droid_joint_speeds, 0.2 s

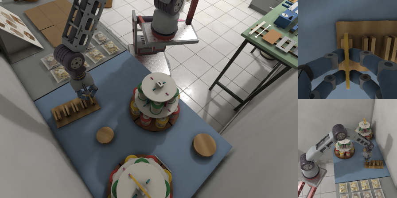R joints 49 45 90 -1 45 19, 690 -473 863, -1 0 -100, 37 -93 0, 0, tips 18 -8 146, 18 7 147, -18 8 146, -18 -8 146. Torso joints 399. Base. Camera 1131 -293 1543, -47 14 -87, 18 98 7

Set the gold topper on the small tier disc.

[0.00, 0.00, 0.00, 0.00, 0.00, 0.00, 1.00, 0.000, 0.061, -0.045, 0.000, -0.074, -0.076, 0.000, -0.076, -0.075, 0.000, 0.081, -0.075, 0.000, 0.000, 0.000, 0.00]
